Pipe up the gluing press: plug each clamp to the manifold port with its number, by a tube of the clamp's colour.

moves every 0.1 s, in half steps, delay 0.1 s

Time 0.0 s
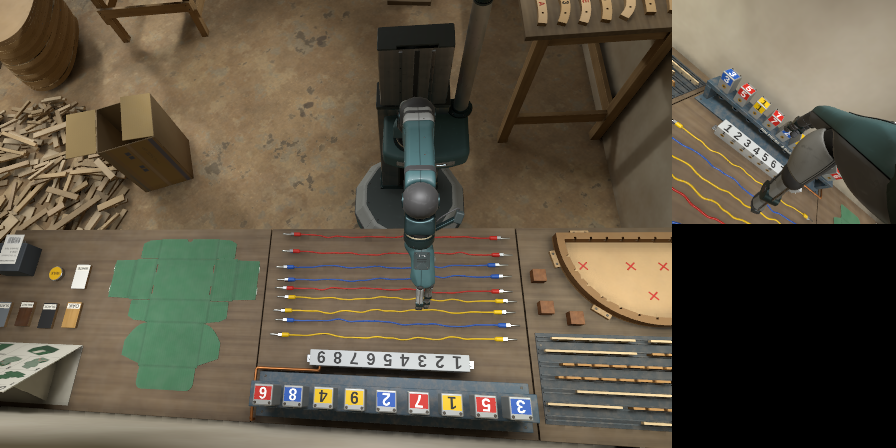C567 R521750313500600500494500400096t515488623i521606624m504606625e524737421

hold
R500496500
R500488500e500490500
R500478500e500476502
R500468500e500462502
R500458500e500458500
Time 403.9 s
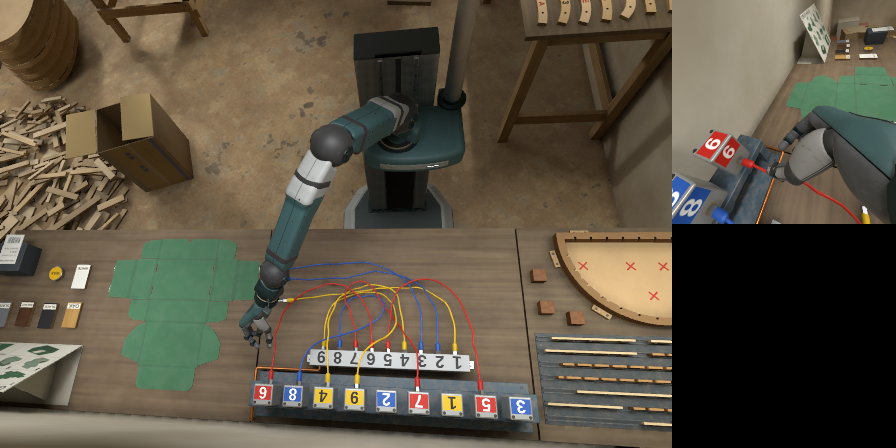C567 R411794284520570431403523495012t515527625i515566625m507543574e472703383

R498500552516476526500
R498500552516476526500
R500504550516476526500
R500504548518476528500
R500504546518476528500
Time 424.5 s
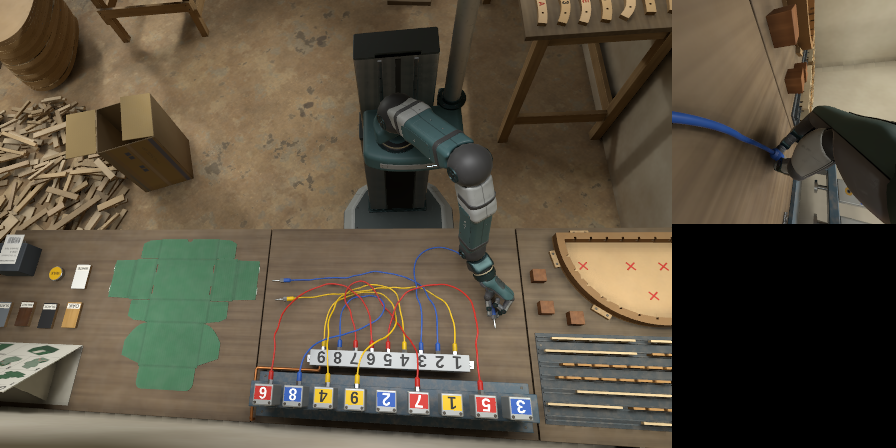C567 R580843309481575437593492463000t508537623i517557626m507546562e550718371

R500508500
hold
hold
hold
Rt514530486i504473487
hold
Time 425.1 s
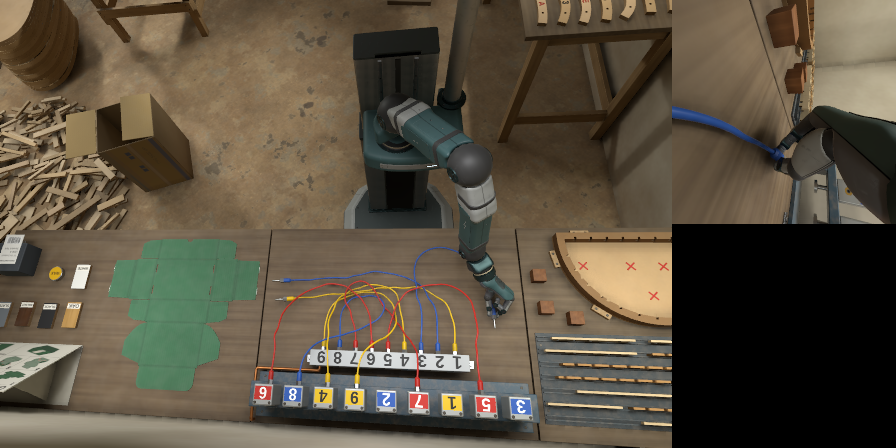C567 R580843309481575437593492463000t508537623i517557626m507546562e550718371

hold
hold
hold
Rt514530486i504473487
hold
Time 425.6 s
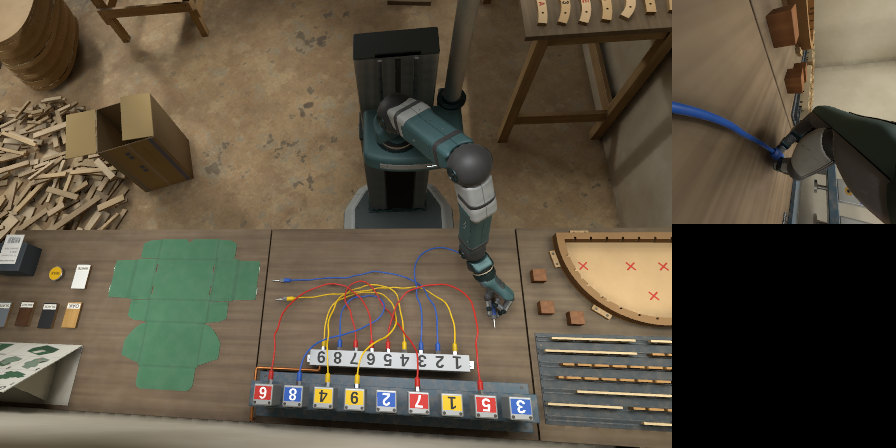C567 R580843309481575437593492463000t509537624i517557626m507546562e550718371

hold
hold
hold
hold
hold
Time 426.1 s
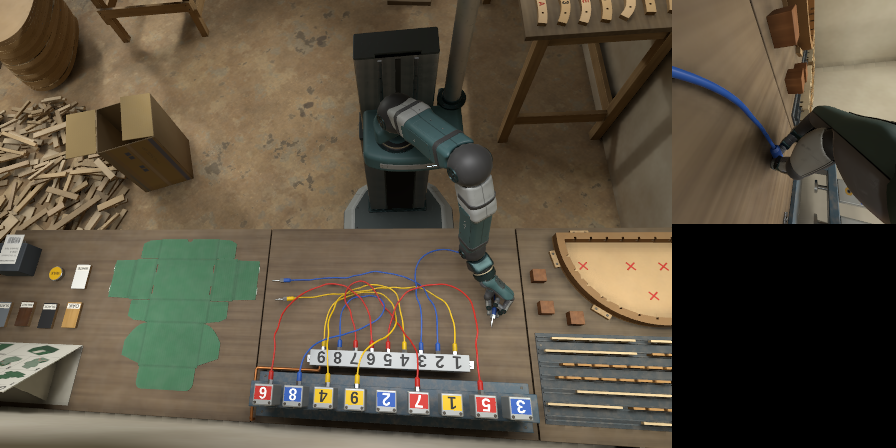C567 R580843309481575437593492464001t514536624i516558626m507546562e550718371

hold
hold
hold
Rt505518494i502484495
Rt500502500i500498500
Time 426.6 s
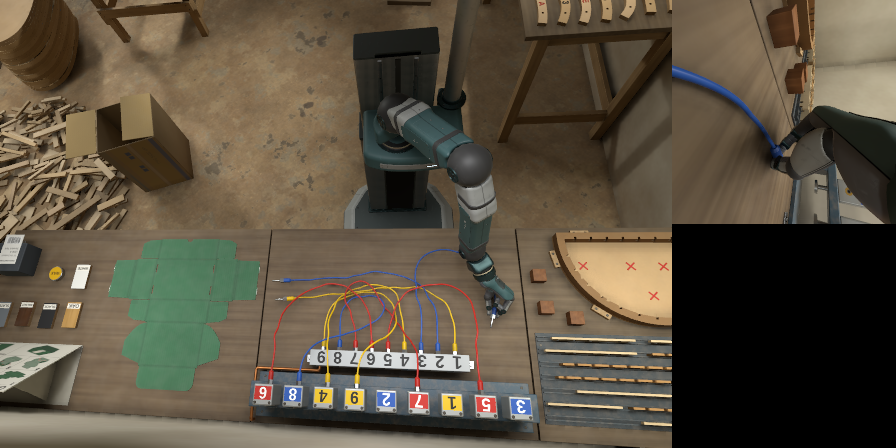C567 R580843309481575437593493464001t514536624i516558626m507546562e550718371

Rt500498500i500501500
Rt501496500i500503500
R500508500t502492500i500509499m500500502
R500508504t503492500i500509499m500500504
R502508506t504492500i500509499m500498507
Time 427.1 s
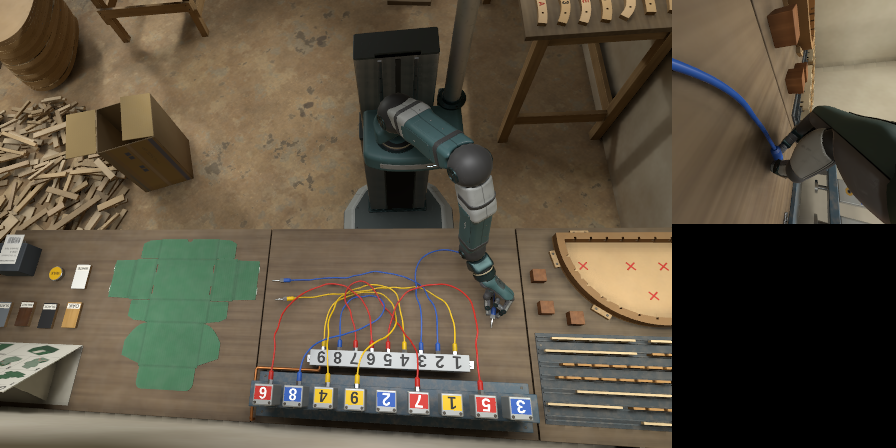C567 R580843309481575437593492464008t512532624i515564625m507546564e550719371

R502508506t505492500m499498508
R500508506t506493501
Rt505502501i500499500m500500505
Rt505513498i502487497m500500501
Rt506523493i503477493m500500497
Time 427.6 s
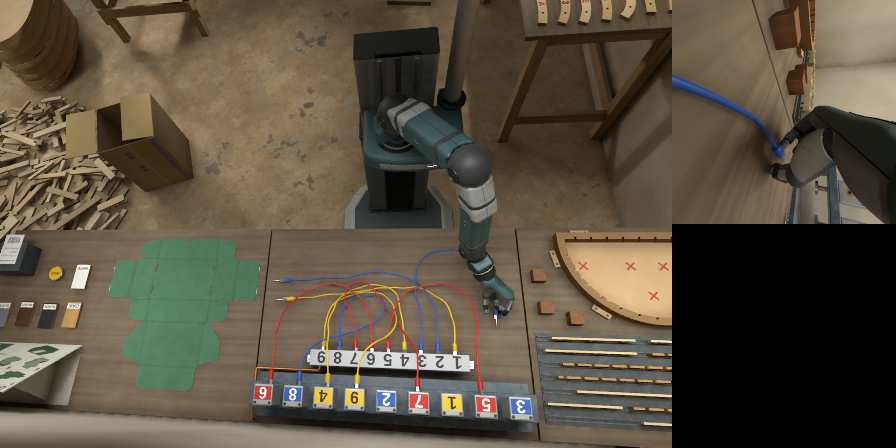C567 R580843309481575437593493464010t511530623i515567625m506543573e550719371

R502508502t507526491i504474491m500500497
Rt504517494i503481493m500500497
Rt503509498i502489497m500500497
R498506502t502505498i501493498m500500498
R498502502t501502499i501497499m500500501
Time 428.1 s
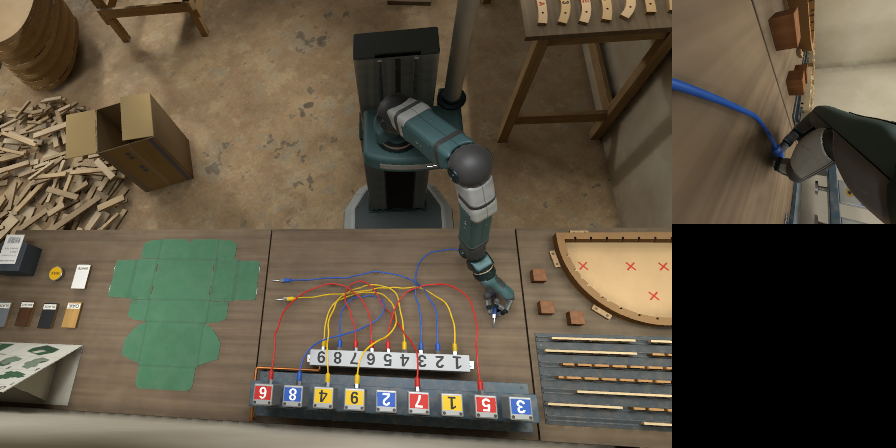C567 R580843309482575437593492464000t513538622i516561624m506543568e550719371

R500496502t500499500i500501500
R500490502
R500486500
R502488502496496502500
R502492504492494504500
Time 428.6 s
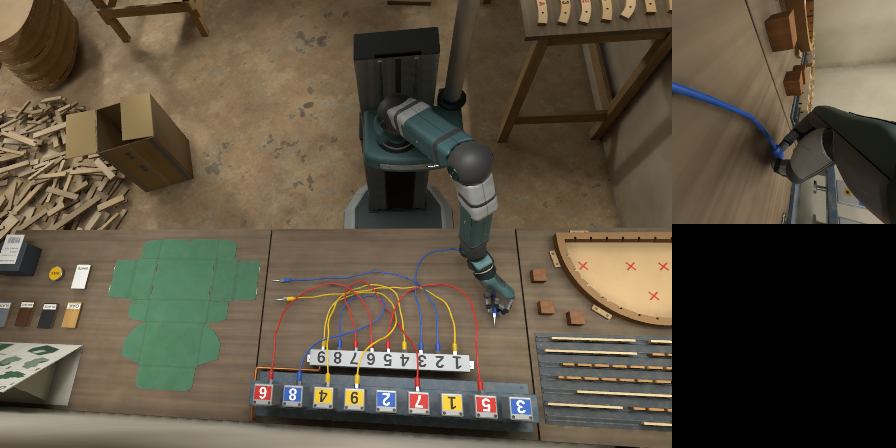C567 R580841310482575436593493465002t513536622i516563624m506543569e550717372

R502494506488492504500i500499499
R502496508488492504500t501501499i500498499
R502498506488494504500t501502499
R502500504490494502500
R500500502
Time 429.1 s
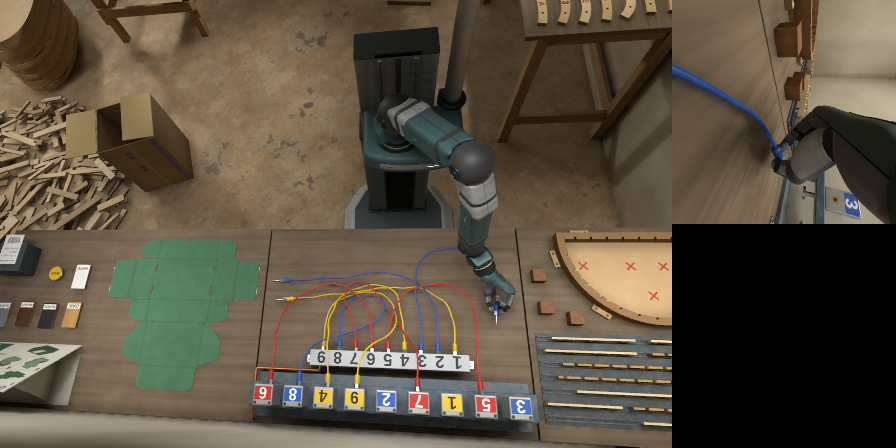C567 R581840311483568428595493471002t513536622i516563623m506543569e551718372

hold
R500498500500500500500i500498500
hold
Rt500502499
hold
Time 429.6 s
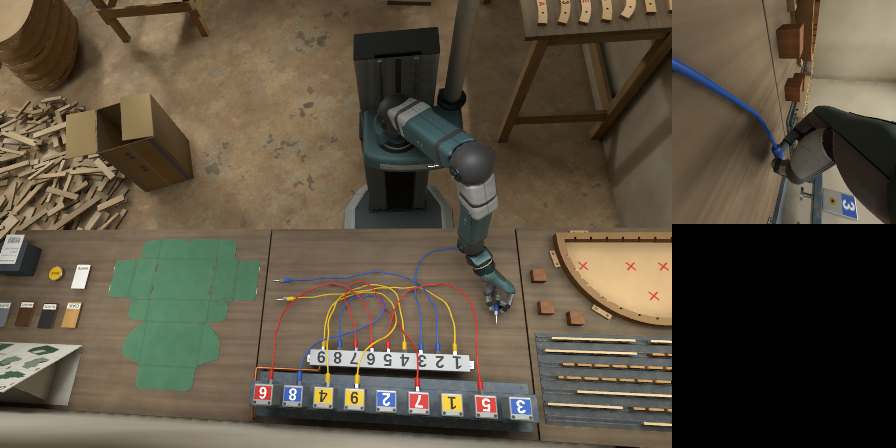C567 R581840311484567428596493472002t513536622i516563624m506543569e551718372

hold
Ri500497499
Rt500495501i500503500
R498506500t501487502i500510501m500500502
R498510500t502483502i500513501
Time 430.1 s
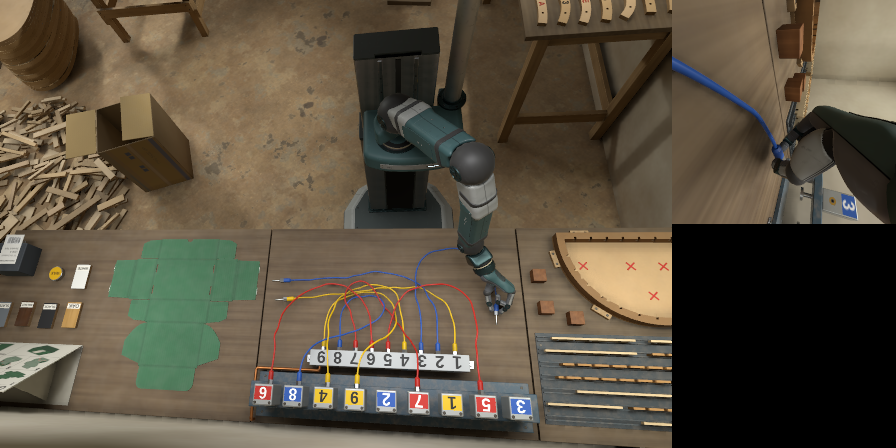C567 R581840311484567428596493472008t513532622i516566624m506543570e551718371

R500512500t502488502i500508501m500500502
R500510500m500500503
R500508500
R500506500
hold
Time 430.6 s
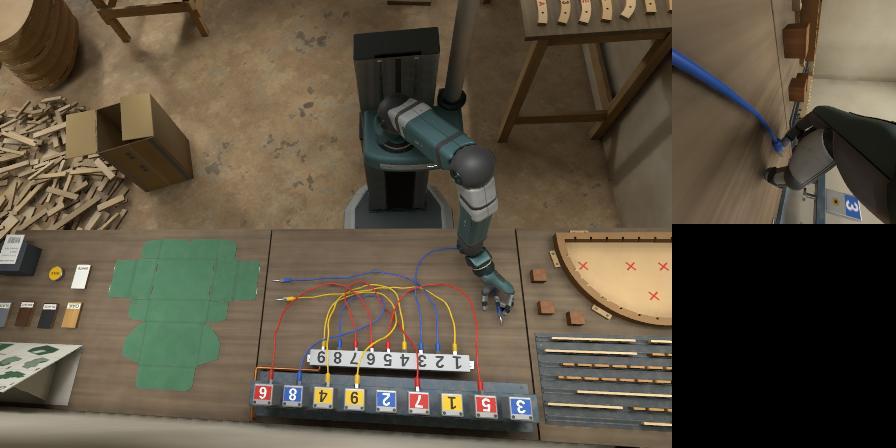C567 R581842311484567427596492472024t515520624i515575625m506543574e552720371

R498504500
hold
Rt501499500
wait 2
R502502502502500500500t501504500i500501500
R504504504
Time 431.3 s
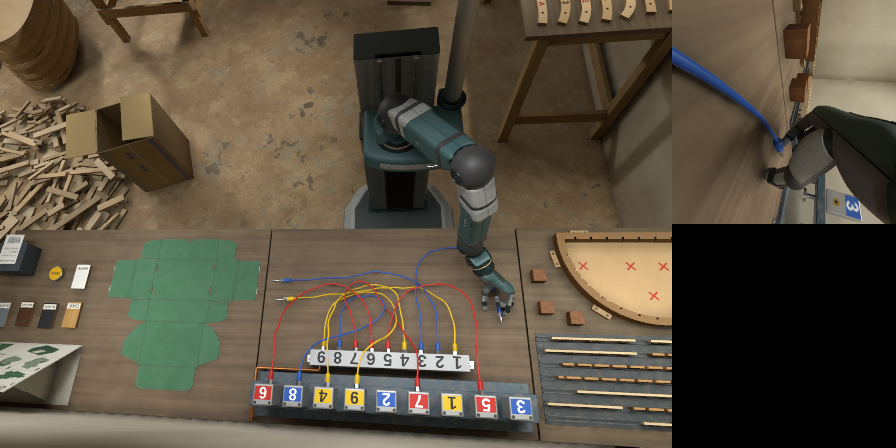C567 R581843311484567428596492472025t514520624i515576625m506543574e552720371

R502504504502500500500
Rt502504500
R502502502t502504500
Rt502504500
R504504500t502504500
R502506500t503504500
R502508500t503502500i500498500
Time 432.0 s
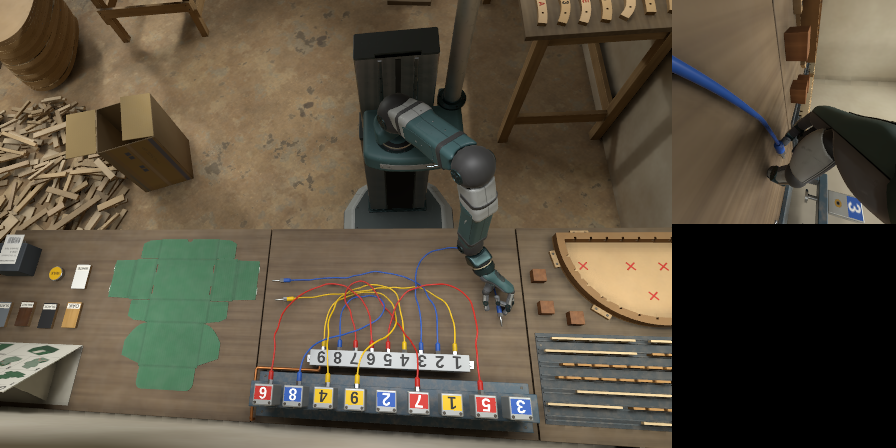C567 R581843312484568428596493472021t512524624i515576625m506543574e552721371

R502510500t504511498i501489499m500500499
Rt505520495i502479496m500500497
Rt507528491i503473492
R502508500t506524491i503476492m500500497
Rt504517494i503480493m500500497
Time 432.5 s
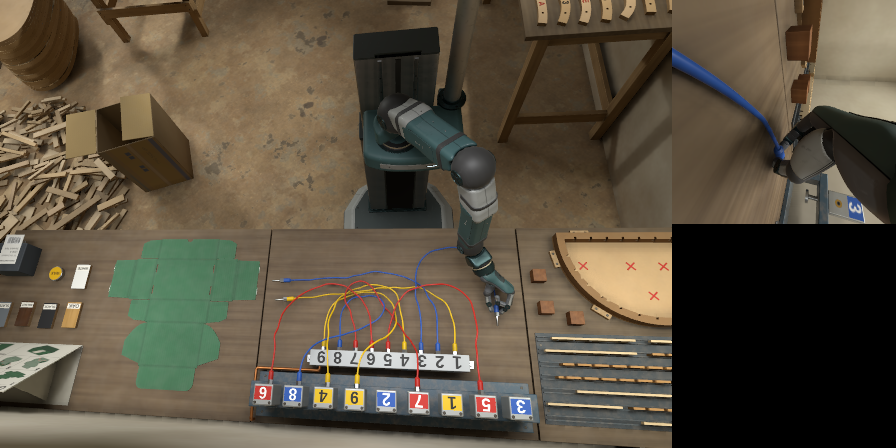C567 R582844311484567428596492472000t513540621i515563623m507543571e552721370

R498506502502500502500i504480493m500500497
R498508502m500500497
R498512502t504515494m500500497
R498516502t503515495i503481494m500500497
Rt503514495i502482494m500500497
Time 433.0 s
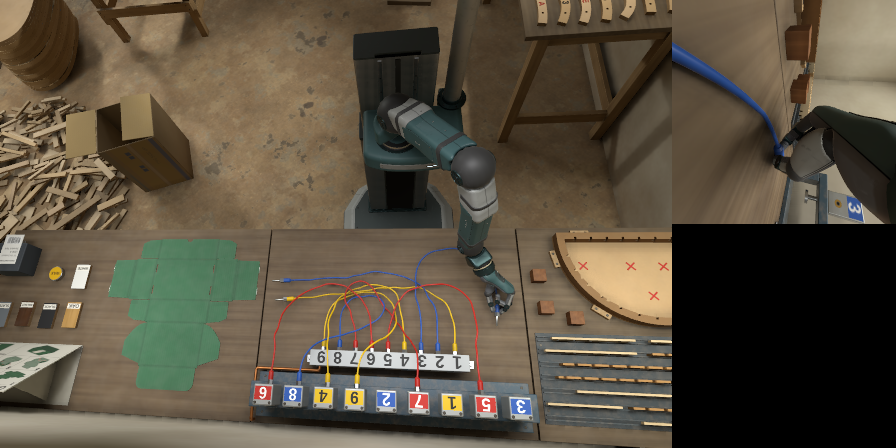C567 R582844311484567428596492472000t514540622i516563624m507543566e552722370

Ri502483495
R498516502m500501498
Ri503484495
Rt504513495m500501499
R498512500
R498498498504500504500
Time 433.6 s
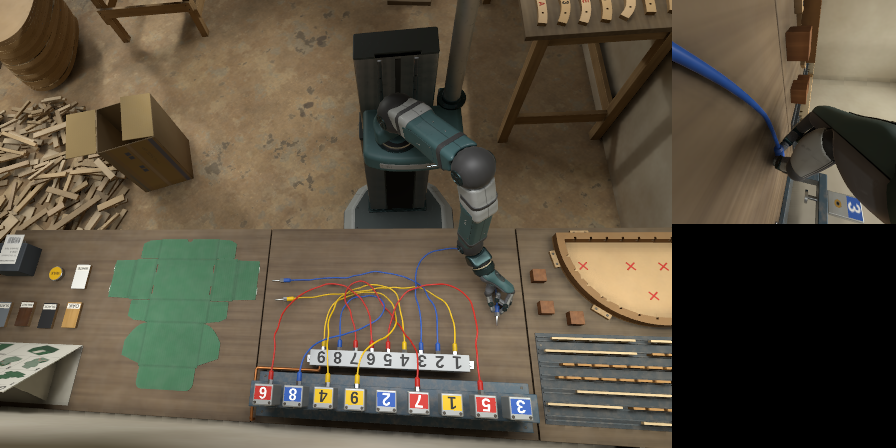C567 R582844312484567428596492472000t513540622i515563624m507545563e552722370

R500480496504498508500
R500450488502496512500
R500424480500494514500t502509498i501489497
R498412466502492520500t502506498i501491497
R496412452504488528500t501504499i500494498
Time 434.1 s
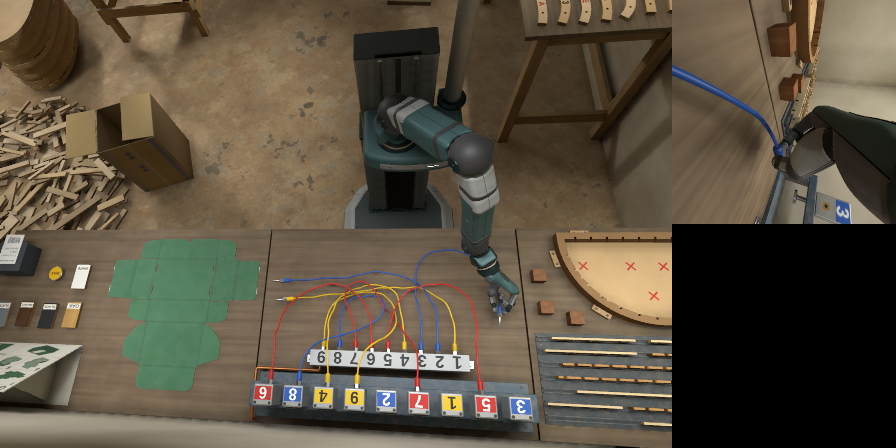C567 R582831308480566428597503476000t514539623i516563625m507545563e548709376

R496422442504486532500t501506498i501493498
R496434438504484532500t501508498i501491498
R496444434506484532500t501510496i501489497
R496448430506484532500t501512496i502487496
R494454422508484530500t501514495i502485495
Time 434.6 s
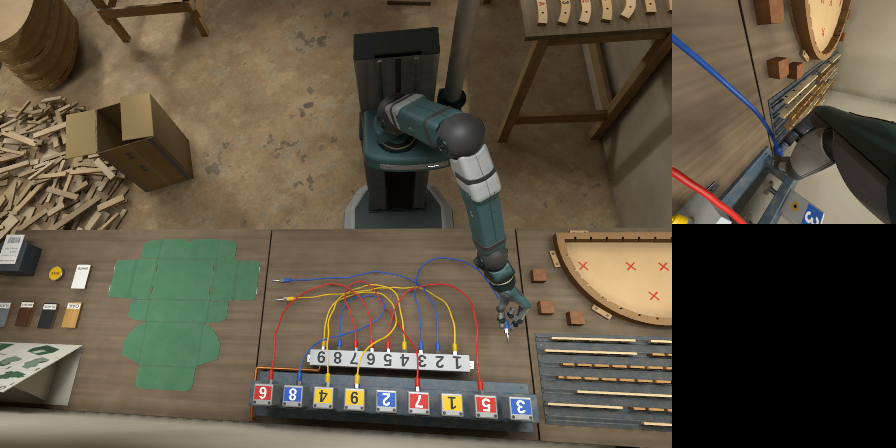C567 R581813292471562427594531490000t514539623i515563625m507545563e543701380

R494462414506486526500t502515494i503483494
R494474416506492518500
R494486422504496510500t502516494i503482494
R496496436502500506500
R498502448500502502500
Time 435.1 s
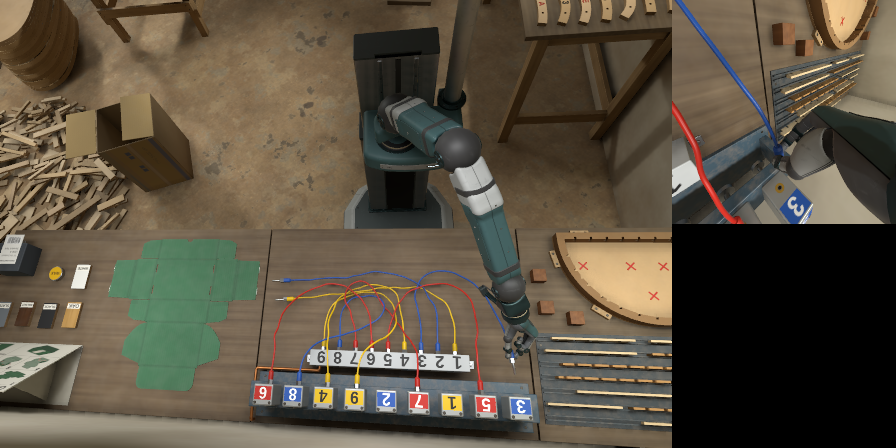C567 R579807272467561428589545498000t514540623i515563625m507545563e542709373

R498502462
R498502474t501513495i502485495
Rt500507498i501491497
R500502496t500505499i501493498
hold
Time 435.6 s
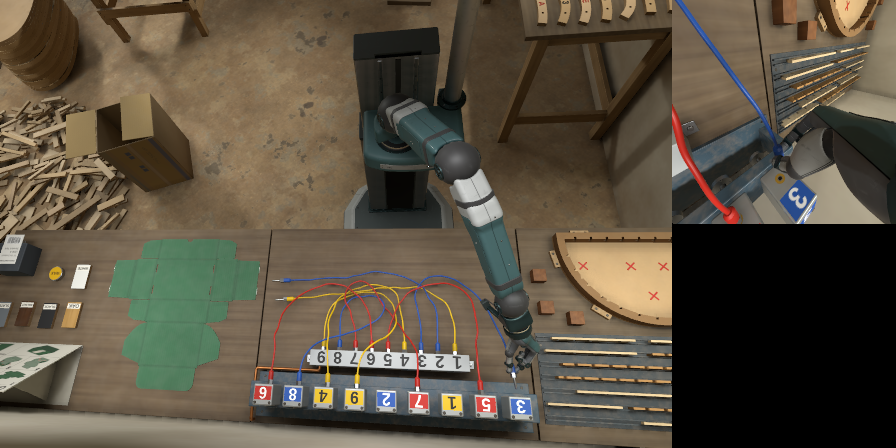C567 R579808266466561428589546497000t514539623i515563625m507545563e542713370

hold
Rt500507498i501492498
hold
hold
hold
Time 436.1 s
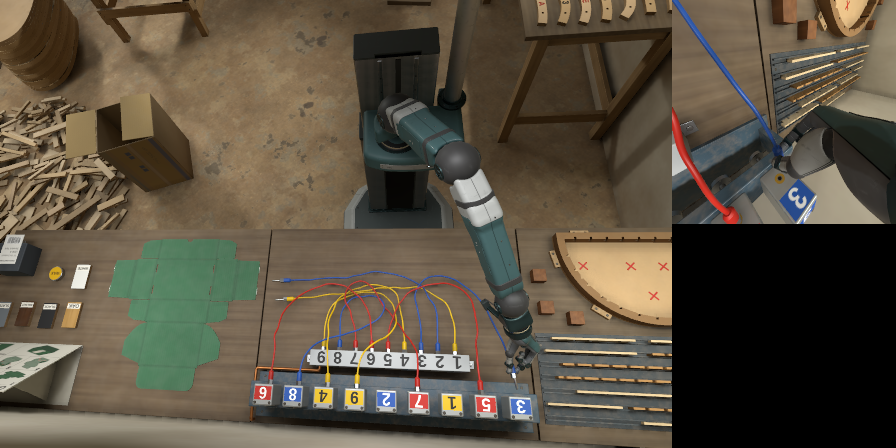C567 R579808266466561428589546497000t513539624i515563625m507545563e542713370

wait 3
R500498498500506496500
R498496498500510492500
R498494496502512490500
R496494494502514490500
R496494492502514490500
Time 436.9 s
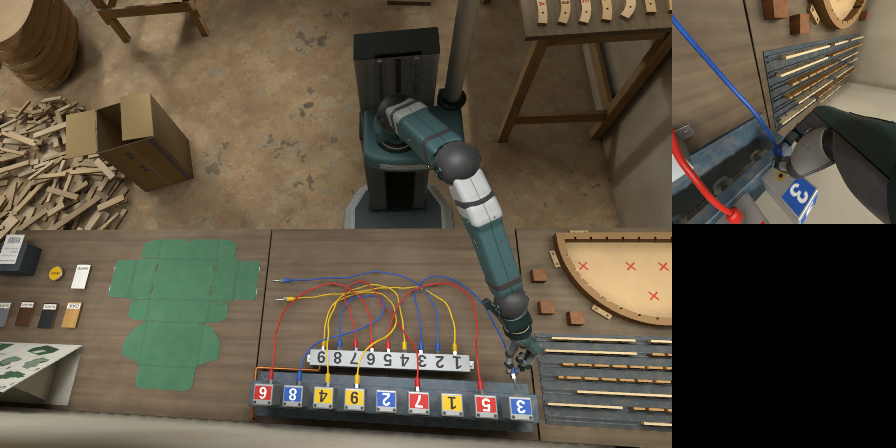C567 R579807265465564431591540490000t513539624i515563625m507545563e542713370

R494494490502512490500
R496494490500508494500
R496494492500506494500
hold
R498498498
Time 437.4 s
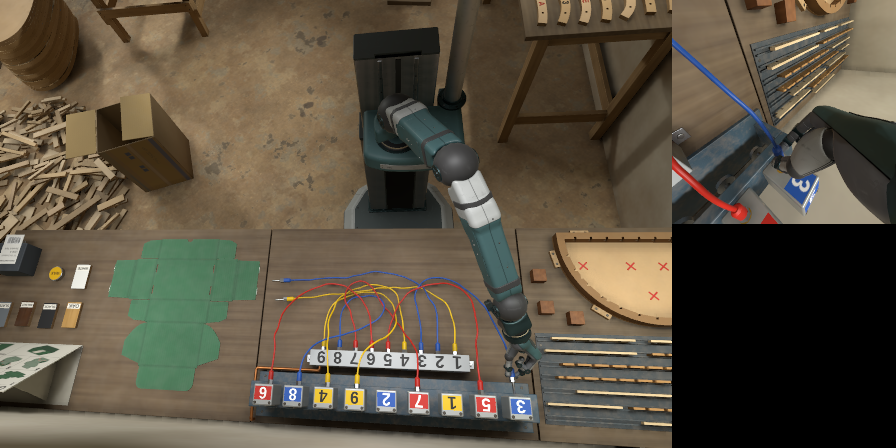C567 R578806263463566435592534483000t513539624i515563625m507545563e541714369

R500500498500500500500
hold
hold
R498500502
hold
hold
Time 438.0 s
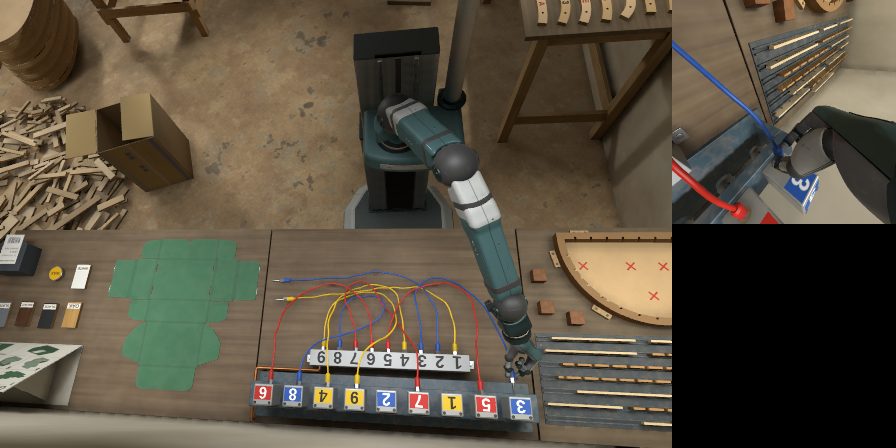C567 R578806263463566435592535483000t513539624i515563625m507545563e541714369

R498500500
hold
R498502498
R498504498
R500506496
R500506496t500508497
R502506496
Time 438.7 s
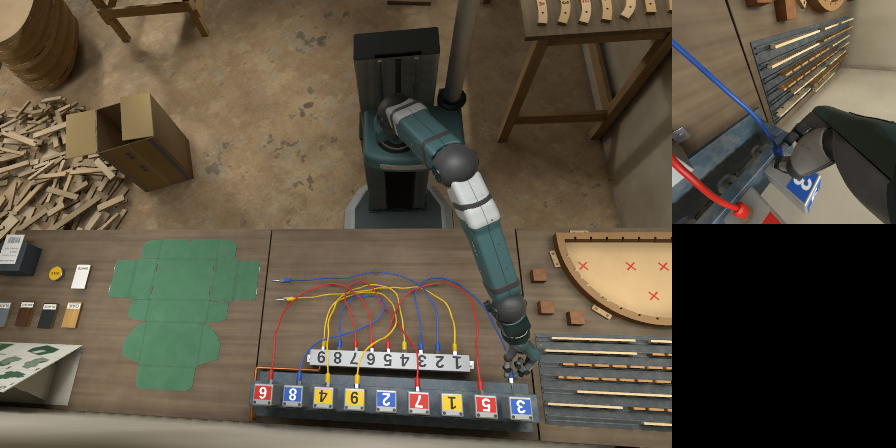C567 R577807262463566435592535483000t513539624i515563625m507545563e541715368

R502506496
R502506496
R500504496
R500502494
R500500494
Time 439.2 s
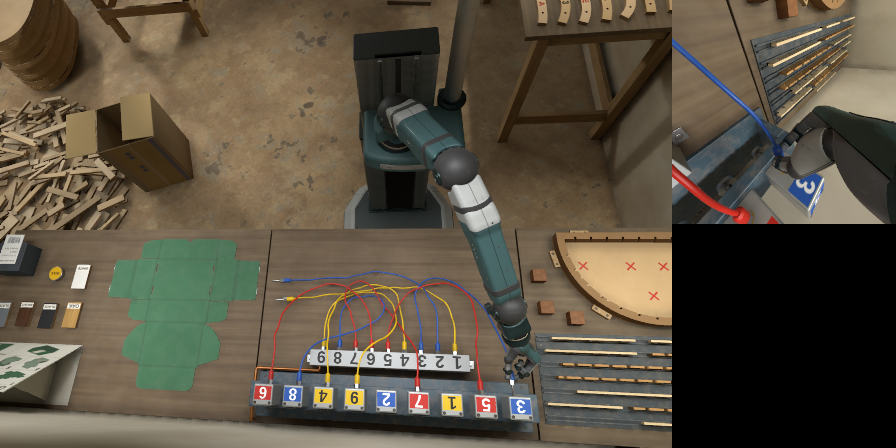C567 R578808261463566435592535483000t513539623i515564625m507545563e541717367

R500500494
R498496494500502500500
R498496494
R498496496
R500498498
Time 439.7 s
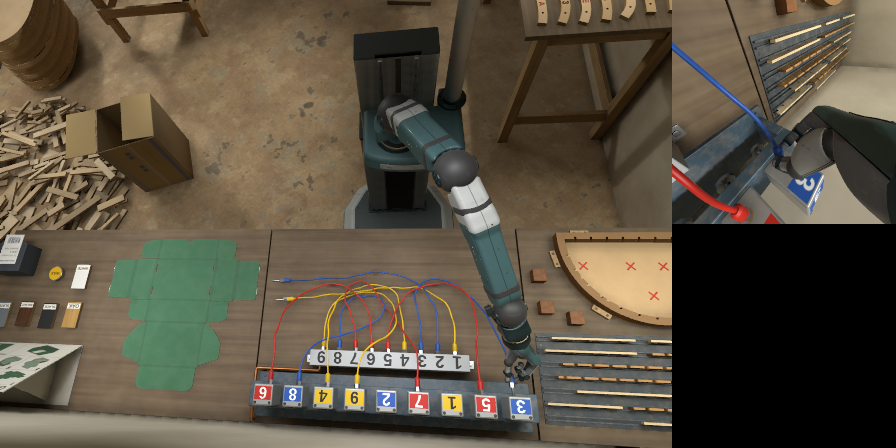C567 R577808259463566435592534482000t512539623i515564625m507545563e541717367

R500498498500500500500
hold
R500500500
hold
hold
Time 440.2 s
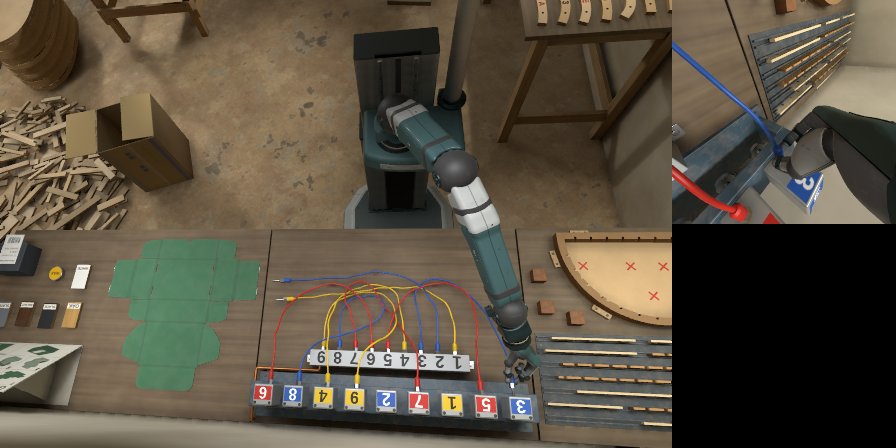C567 R578808259463566435592535483000t512539623i515564625m507545563e541717367

hold
R498500496t501509497i502489497
R496498490t501510497i502488497
R496498488500502500500
R498498486t501513495i502486495
R498500484t502517493i502484494
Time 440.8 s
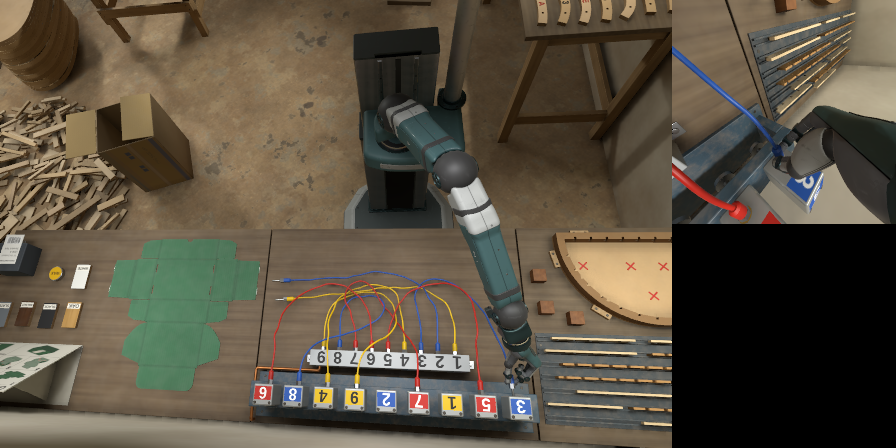C567 R577808258462567435592535482000t512539623i516562625m507545563e541719366

R496498482t503520492i502482494
R496498482t504523490i503481493
R496498482t504525488i504478491
R496500486t504525488i504476490
hold
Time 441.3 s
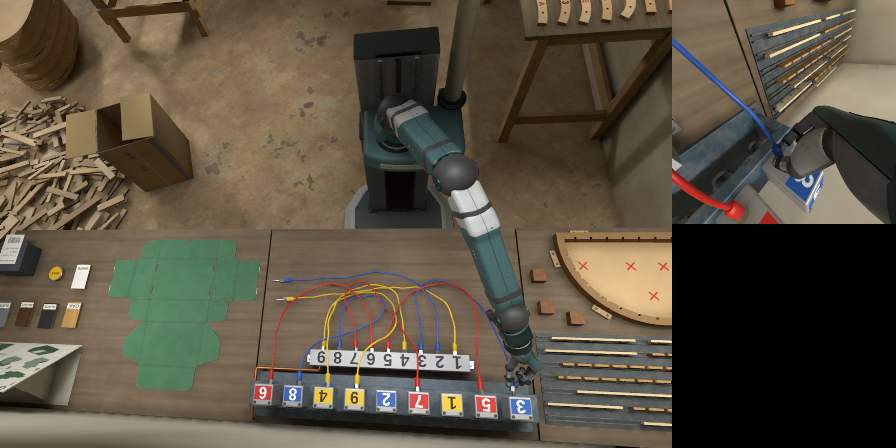C567 R577807256462566436592535482000t513541622i520562625m507545563e541721365

R498502498i498475489
R500504502
R500502502t505521491
R500496496
Rt510523490
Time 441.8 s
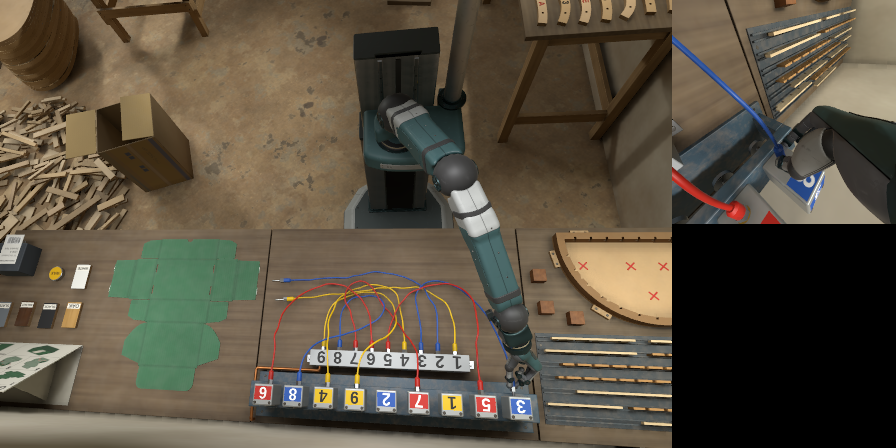C567 R577808257462566435592535482000t509541622i515563625m507545563e541720366

hold
Rt507518493i504481493
R500500498t502506498i501493498
R500500502t499499500i499501500
R502502502500500500500t499497500i499503500
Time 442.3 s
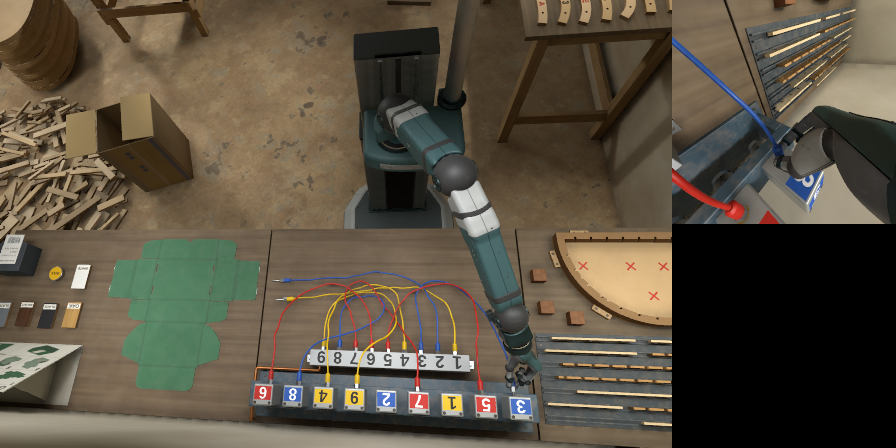C567 R577808257462566435592535482000t511540623i516563625m507545563e541720366

R502500502i499503500
R502500506500496504500
R502500514498492506500t500499500
R502502520498488510500t502494501i500498500m500499504
R502504522498486512500i500497500m500499505
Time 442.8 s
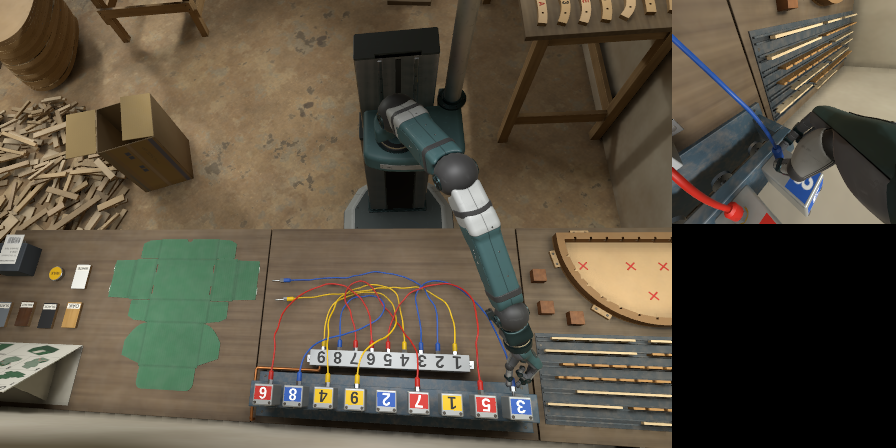C567 R578808259463565433592537485003t510537623i515566625m507545563e542718367

R502502520498486512500t503495501m500499505
R502502520498486510500t503497501i500499500m500500505
R502502516500490508500t502497501m500500505
R502502510500492506500t502498500m499500505
R500500504m499500502
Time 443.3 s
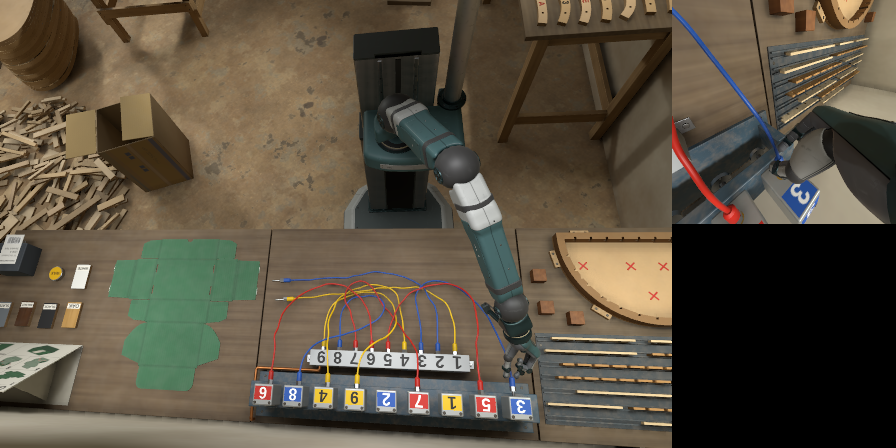C567 R579808263465561429589545495008t514530624i515564625m507543571e542715369

R498500502m500500502
hold
hold
hold
R500500498t500504500i500495500
hold
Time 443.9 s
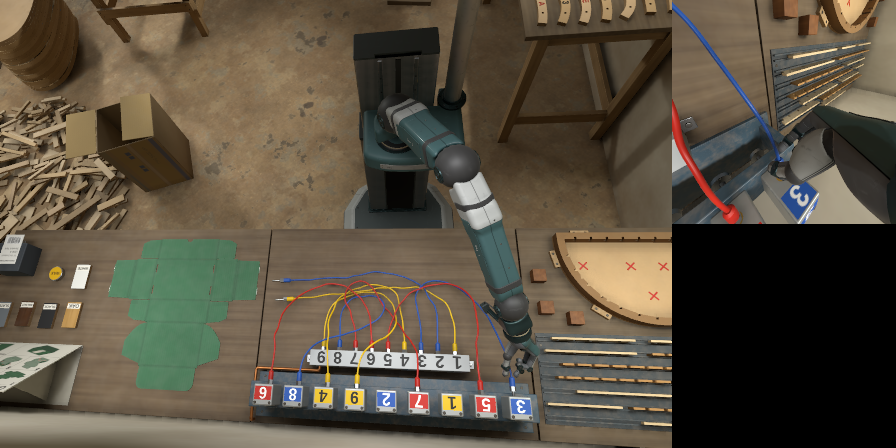C567 R579808263466560428589546496008t515530624i515563625m507543574e542715369

Ri500495500
Rt500503500i501495500
Rt500503500i501495500
Rt500503500i501495500
R498500498t500503501i500494500
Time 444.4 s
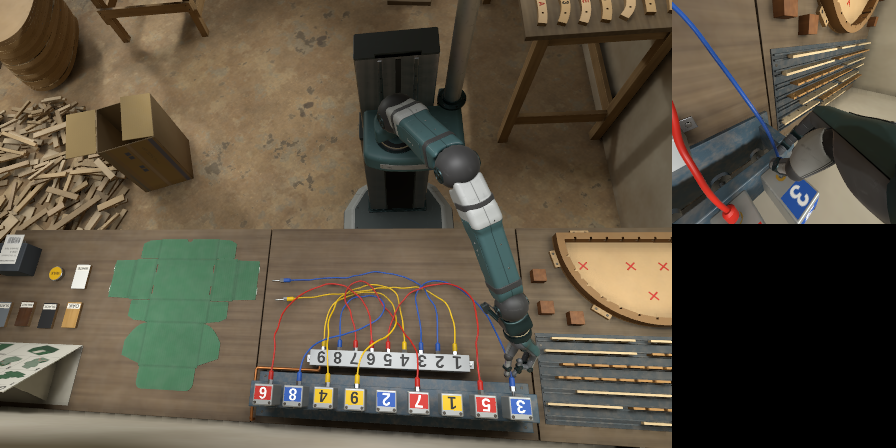C567 R579809263466560428589546496000t515536624i516556626m507543574e542715369

R498498496t500503500i500494499
R496498490500502500500t500504500i501494499
R496498484t500506500i500498500
R494498476
R494498470t499507498i501491497
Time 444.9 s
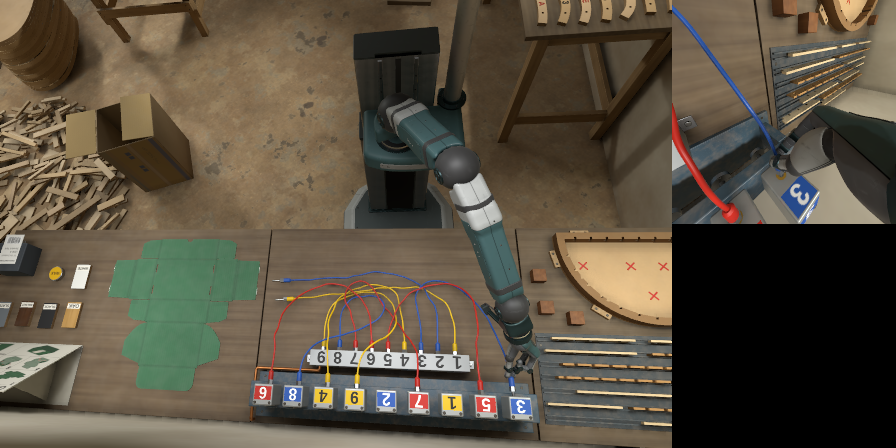C567 R578808262465561429589546496000t516539625i516554626m507543574e542717368

R496498466498502500500t500516493i503480492m500500498
R496498462t501525489i505471487m500500497
R492498460t501529487i505471485m500500497
R490498460m500500497
R492500460496502498500m500500497
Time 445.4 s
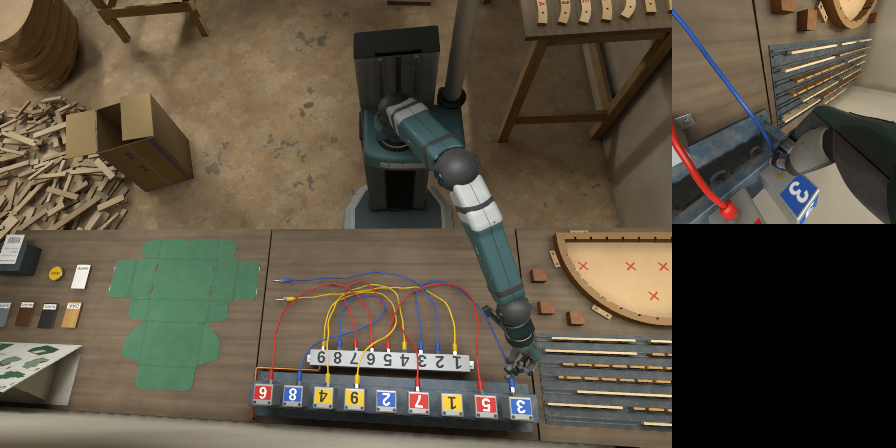C567 R579808260464561429589546495000t518539625i517552626m507543570e542719366

R492502472m500500497
R492500474m500500497
R492500476m500500497
R492500482m500500497
R494502490496500500500m500500497
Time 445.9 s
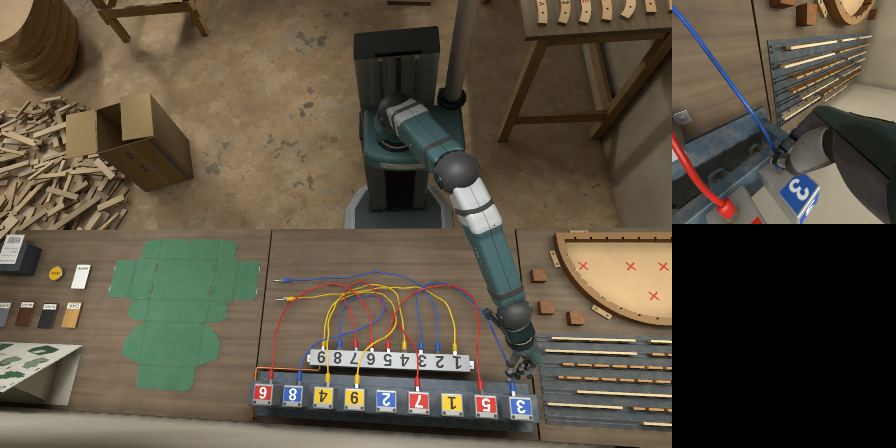C567 R579808259464561430589546495000t518539624i517552626m507543565e542719366

R496502496498498500500m500501498
R496504500
R498504500m500501499
Rm500501499
R498502498
hold
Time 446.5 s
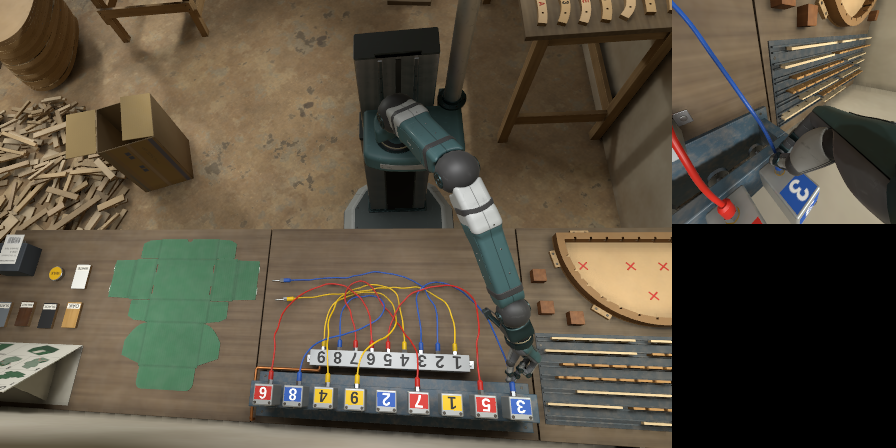C567 R579808260465561429589546495000t518540624i516552626m507545563e542718367

Ri506471486
Rt500518492i504480491m500499503
Rt498502498i501499498m500499506
Rt498491500i499513500m500498508
Rt497488500i499514499m500499508
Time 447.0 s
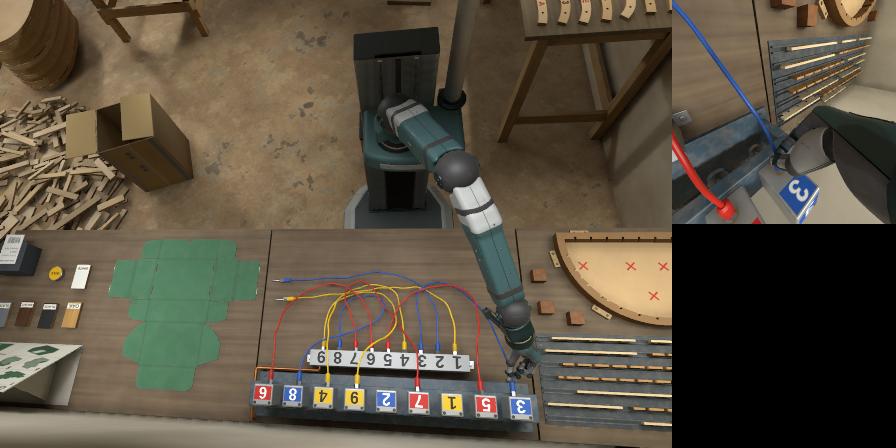C567 R579808260465561429589546495000t517538624i517555625m507543568e542718367

Rt497488500i498514499m499500506
Rt499495500i499506500m500500502
R498500500i500501500m500501501
Ri500498501
hold
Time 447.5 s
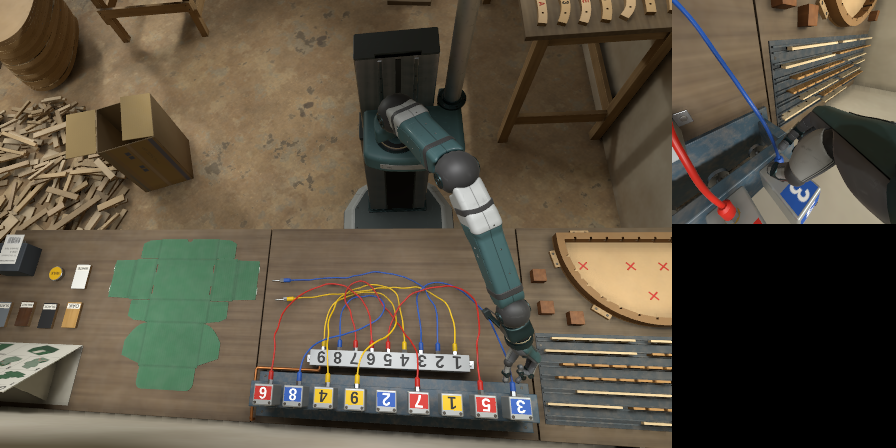C567 R579809259465561429589546495012t515528624i515566625m507544574e542718367

R502496502
R508476506500498500500
R514454516500496500500
R508436536
R490432558498500498500
